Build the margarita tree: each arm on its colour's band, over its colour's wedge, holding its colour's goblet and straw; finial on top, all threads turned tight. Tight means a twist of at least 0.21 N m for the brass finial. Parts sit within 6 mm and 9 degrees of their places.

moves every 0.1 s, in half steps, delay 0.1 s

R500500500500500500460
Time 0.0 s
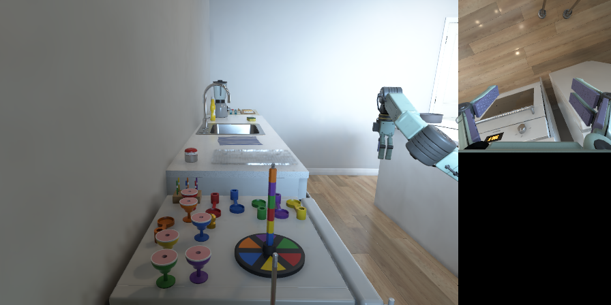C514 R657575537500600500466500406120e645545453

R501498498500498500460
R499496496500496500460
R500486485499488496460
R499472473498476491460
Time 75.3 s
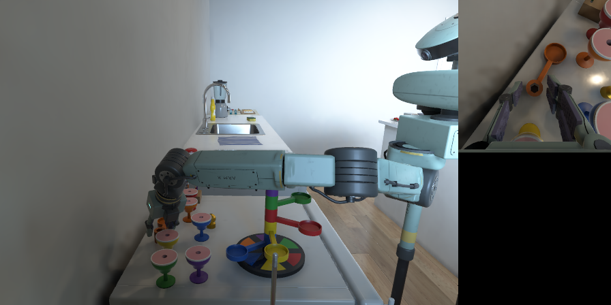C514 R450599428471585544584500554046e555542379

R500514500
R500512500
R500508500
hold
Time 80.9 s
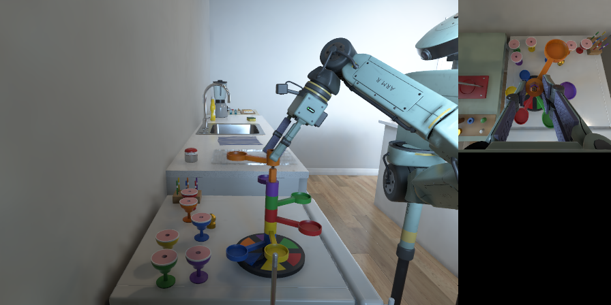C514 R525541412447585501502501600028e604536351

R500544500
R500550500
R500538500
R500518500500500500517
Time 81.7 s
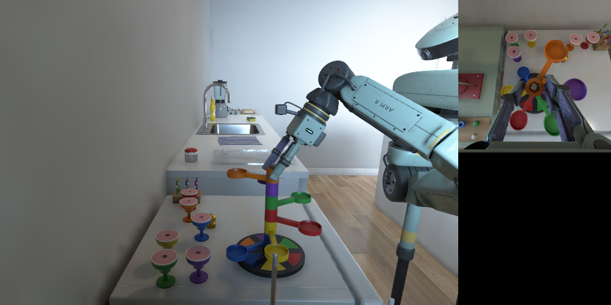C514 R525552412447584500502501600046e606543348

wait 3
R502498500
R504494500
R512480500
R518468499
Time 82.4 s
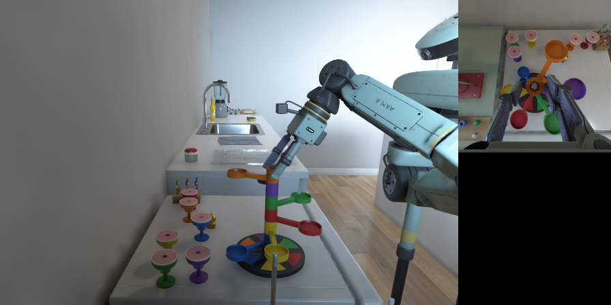C514 R526550412447585500502501600046e606542349

R520458497500498500500
R510458494500494500524
R478472489500486500500
R443490480500480498500
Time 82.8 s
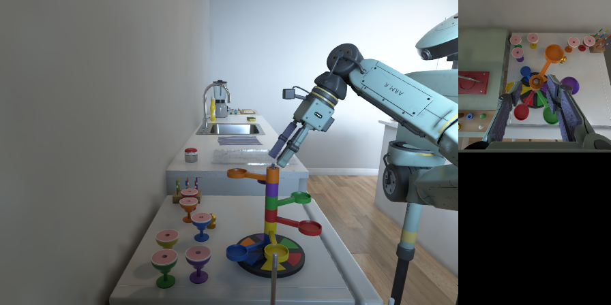C514 R529542411446584499499501600048e608538350

R415508471500476498500
R403522466500474498500e453488516
R396534458500474500500
R400540456500478500500
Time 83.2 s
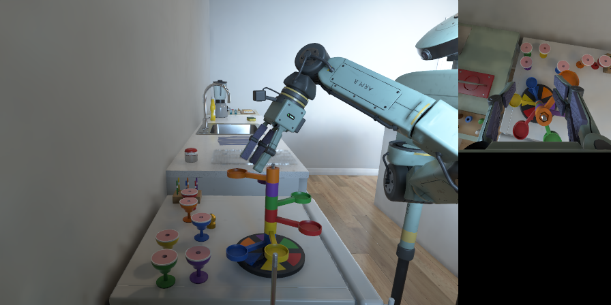C514 R508545404450586489479501598070e597532354

R400546452500478500500
R404550456500478500500
R406558462500480500500
R413566467500482502500
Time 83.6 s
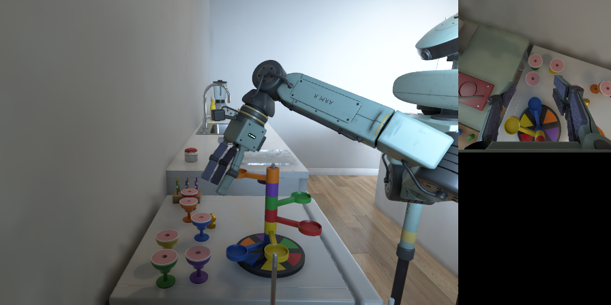C514 R487556395454587481463501593070e586534358

R415576469500482502500
R419578473500484500500
R427576479500486500500
R437572483500488502500
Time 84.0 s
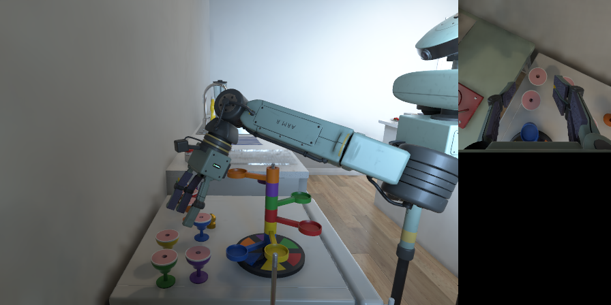C514 R470572389457587476452501588070e574540363

R460558490500492502500
R478542495
R492524498
R498510500
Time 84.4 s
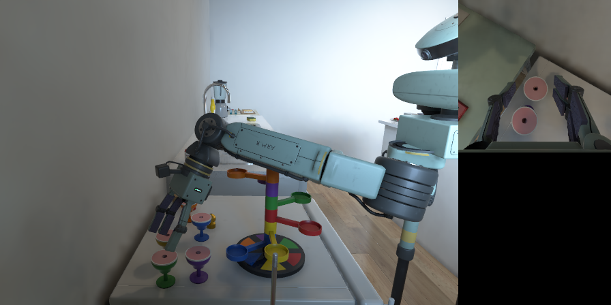C514 R464581387457587474449500586070e570544364

R500504500
hold
hold
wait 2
R500506500
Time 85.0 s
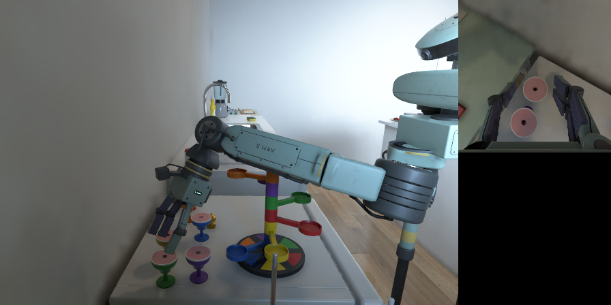C514 R464582387457587475449500586070e570544364

R500516502
R498530502
R498542502
R498544502
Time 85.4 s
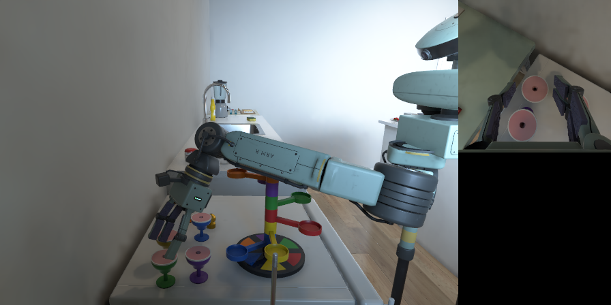C514 R463588387457587474449500586069e570547363

R500538500
R502524500500498500500
R500512500
R500504500
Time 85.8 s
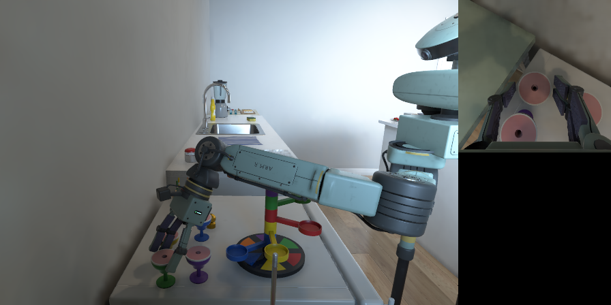C514 R464593387457587474449500586070e570550362

hold
R500500500500500500482
hold
hold
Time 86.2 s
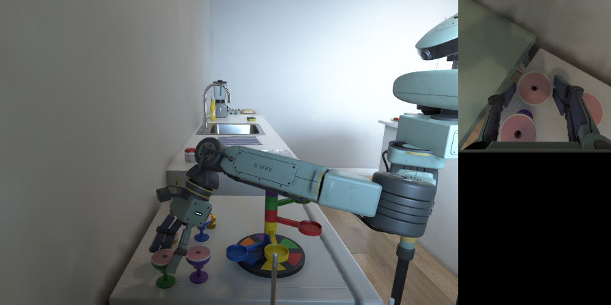C514 R464593387457587474449500586067e570550362

hold
hold
R500500500500500500492
hold
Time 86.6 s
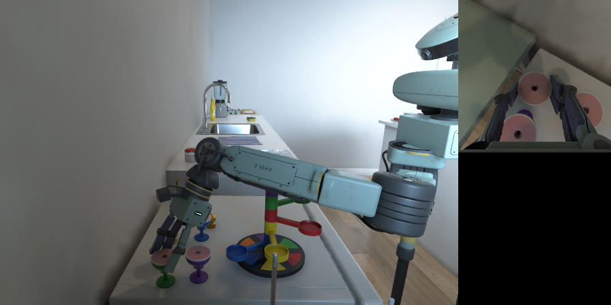C514 R463593387457587474449500586056e570550362

hold
R500496500500500500504
R500490500
R502474500
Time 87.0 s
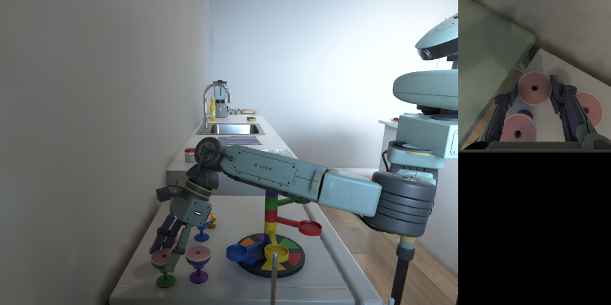C514 R463593387457587474448500586055e570549363

R504456500500502500500
R514432497500506500500
R528414495500510500500e526470491
R544402494500516500500
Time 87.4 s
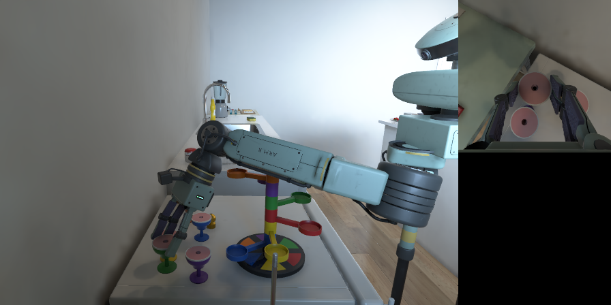C514 R467579387456586476452500588055e573544362

R556394494500522500500
R564396491500524500500
R570396493500526498500
R576406499500528498500
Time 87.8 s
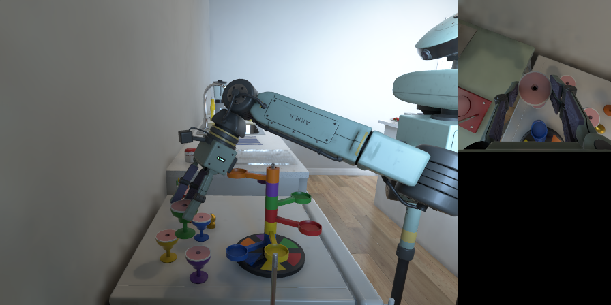C514 R480557385452586484468500595055e585536358

R584420507502528498500
R597444514500528498500
R607466524500528500500
R615478531500528500500e569524471
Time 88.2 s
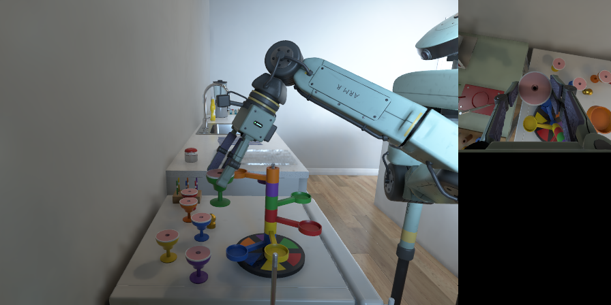C514 R500544388449586494488500599055e600535353

R622484535502530498500
R622488537502530496500
R618490537502530496500
R608496548500532498500e568510491
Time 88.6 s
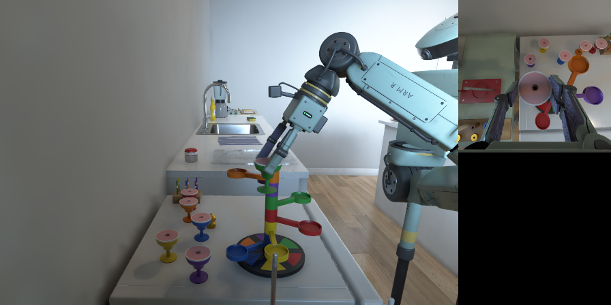C514 R526540396450586505510500599055e614541348

R592508560500532498500e560504496
R573524579502536498500
R552540590502536498500
R534548589502534498500
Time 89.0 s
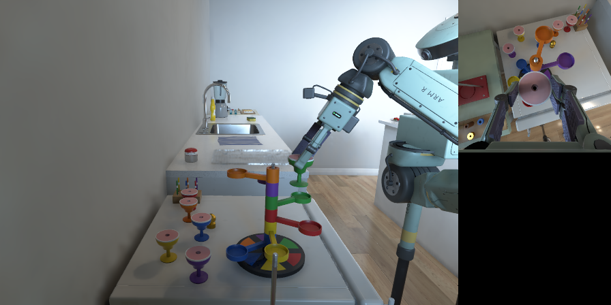C514 R542545412452586517535501594055e621544347

R525548577502530498500
R516542551502520498500
R509534528502510498500
R502518512
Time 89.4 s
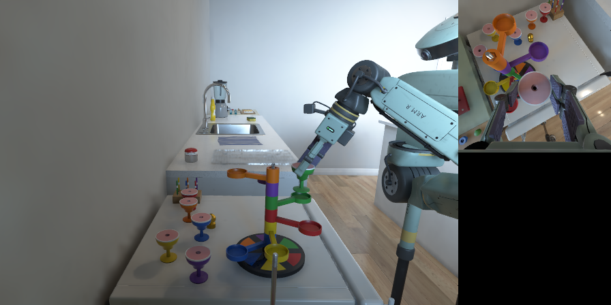C514 R546553423456587524548500588055e617548346

R500508504500502500500
R500504500
hold
hold
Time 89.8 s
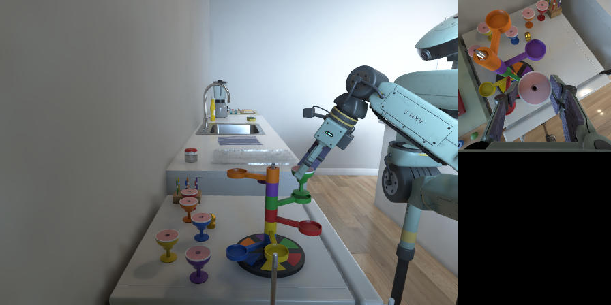C514 R546555424456587524549500587055e616549345

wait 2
R500502500
R500506500
R500514498
R500518498
R500516500
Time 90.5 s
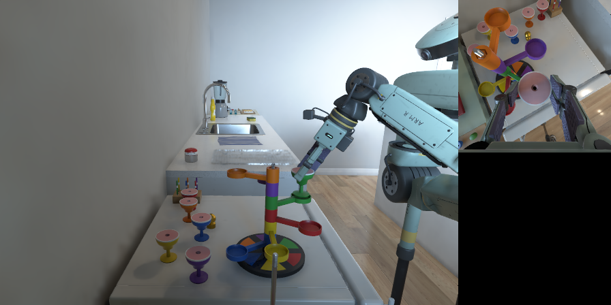C514 R546556424456587524549500587055e616550345

R502510500500500500514
hold
hold
hold
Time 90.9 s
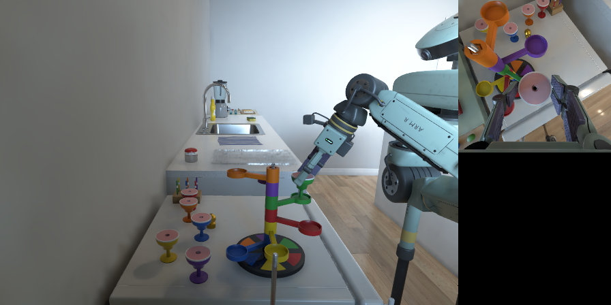C514 R546559424456587524549500587067e617552345

hold
hold
R500498500
R502494498
R506480492
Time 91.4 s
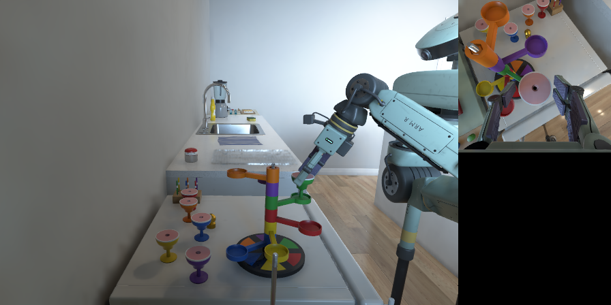C514 R546558424456587525549500587070e617552345

R503464484500496500500
R487450473500492500500
R464442461500488500500
R438438448500484500500
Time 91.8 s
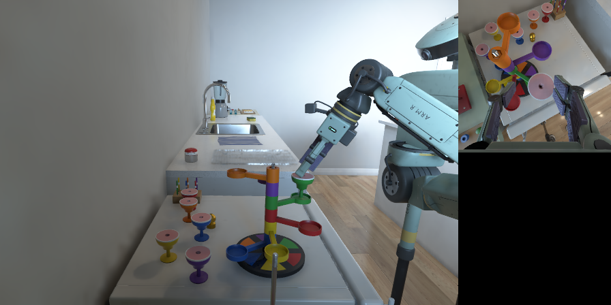C514 R544548418455587522544500590070e617547346

R418438443500480500500
R408448444498478500500
R400458444498478502500
R394478448498480502500
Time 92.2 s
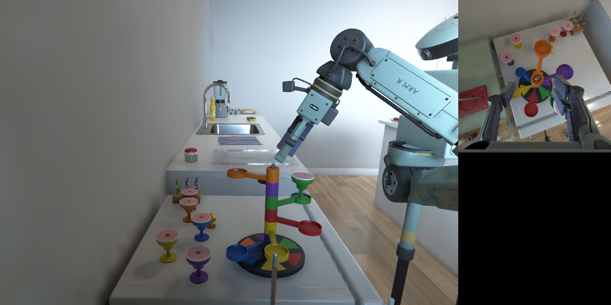C514 R527538407453587516532500595070e612539349

R392500454500482502500
R394528462500482502500
R405554468498482502500
R419580473498482502500
